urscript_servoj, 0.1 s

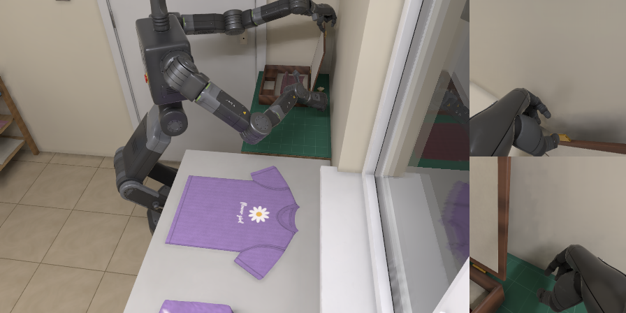R joints 48 29 -58 81 19 -46 82, 636 -123 62, 27 43 -86, 94 -33 14, 13, tips 15 27 124, 15 66 125, 7 43 74, -10 40 66, -21 39 59. L joints 83 -2 -48 47 10 -71 37, 748 60 344, 36 17 -92, -93 -4 -37, 18, tips 15 -24 125, 16 -70 126, 6 -44 74, -10 -40 66, -21 -39 59. Torso joints 314. Base. Camera -132 -1427 1102, 19 71 -67, 95 -30 -5
servoj([0.8419, 0.5136, -1.0127, 1.4103, 0.3396, -0.8096, 1.4263]) # right
rq_move(222) # right
set_thumb([0.015, 0.027, 0.124]) # right
set_index([0.015, 0.066, 0.125]) # right
set_middle([0.007, 0.043, 0.074]) # right
set_ring([-0.010, 0.040, 0.066]) # right
set_little([-0.021, 0.039, 0.059]) # right
servoj([1.4527, -0.0266, -0.8354, 0.8262, 0.1689, -1.2391, 0.6535]) # left
rq_move(208) # left
set_thumb([0.015, -0.024, 0.125]) # left
set_index([0.016, -0.070, 0.126]) # left
set_middle([0.006, -0.044, 0.074]) # left
set_ring([-0.010, -0.040, 0.066]) # left
set_little([-0.021, -0.039, 0.059]) # left
set_torso([0.314])
set_base([0.000, 0.000, 0.0000])

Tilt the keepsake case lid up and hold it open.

servoj([0.8409, 0.5119, -1.0123, 1.4103, 0.3351, -0.8120, 1.4284]) # right
set_thumb([0.014, 0.027, 0.125]) # right
set_index([0.015, 0.067, 0.126]) # right
set_ring([-0.010, 0.040, 0.065]) # right
set_little([-0.022, 0.039, 0.059]) # right
servoj([1.4502, -0.0255, -0.8347, 0.8280, 0.1681, -1.2368, 0.6541]) # left
set_index([0.015, -0.070, 0.126]) # left
set_ring([-0.010, -0.040, 0.065]) # left
